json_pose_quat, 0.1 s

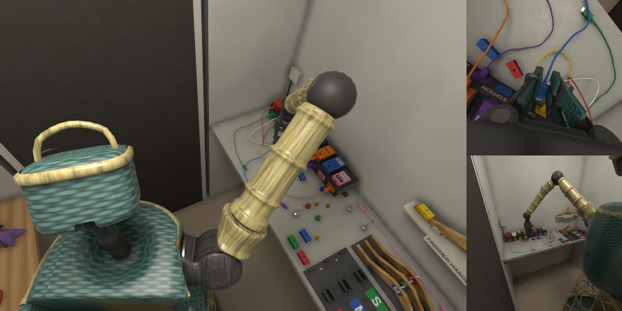R 685 -512 133, 0 1 -100, 67 74 1, 16. Base. Camera -158 -211 1180, 58 -6 -81, -2 -100 6
{"arm": {"position": [0.685, -0.512, 0.133], "rotation": [0.001, -0.360, -0.933, -0.004], "gripper": 0.016}, "base": [0.000, 0.000, 0.000]}

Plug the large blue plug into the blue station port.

{"arm": {"position": [0.668, -0.554, 0.121], "rotation": [0.000, -0.436, -0.900, 0.001], "gripper": 0.009}}
